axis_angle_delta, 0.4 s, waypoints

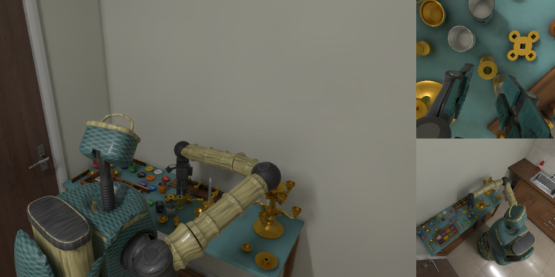R 571 159 122, -1 0 -100, 80 60 0, 44. Camera -463 -869 1174, 68 57 -46, 66 -75 4

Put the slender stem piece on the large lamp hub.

position: -0.7 1.0 -4.6; rotation: -0.01 0.23 -0.97 0.4
